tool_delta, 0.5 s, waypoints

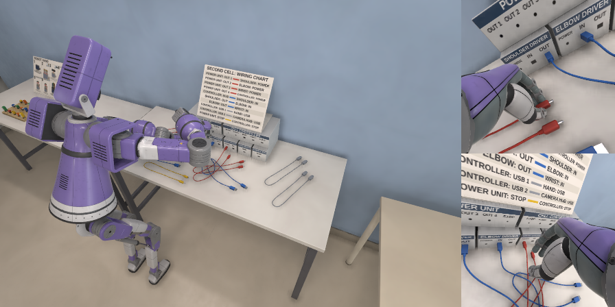R -172 921 1100, -2 100 9, 90 -2 43, 25, tips 15 26 125, 24 67 125, 7 67 125, -10 40 66. L -333 1098 1198, 11 99 -2, -38 2 -92, 9, tips 15 -34 124, 24 -58 125, 6 -59 125, -10 -40 65. Base. Camera 1113, -2 69 72, 100 3 0

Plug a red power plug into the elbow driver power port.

R500500500500500500501t500500500i500500500m500499500r500500500 L500500500500500500491t502480492i498511496m500510496r500500494 B500500500
